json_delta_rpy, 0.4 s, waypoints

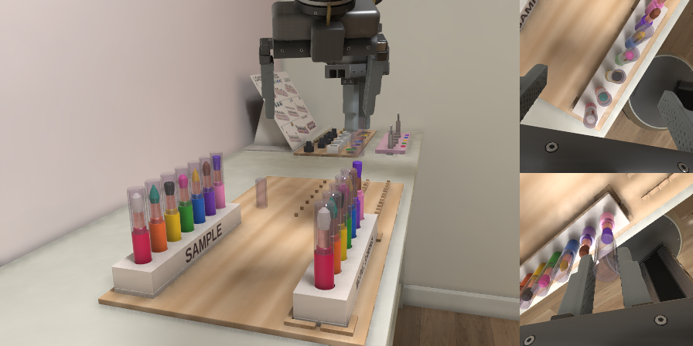R 405 -109 212, 0 0 -100, -57 -82 0, 23. L 456 77 259, 7 -42 -91, -98 -17 0, 110. Base. Camera 424 650 315, 18 -95 -24, -98 -18 -4

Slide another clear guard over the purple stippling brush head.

{"right": {"position": {"x": -0.9, "y": -2.0, "z": -17.1}, "grip": 0.18}, "left": {"position": {"x": 0.1, "y": 0.0, "z": -0.1}}}
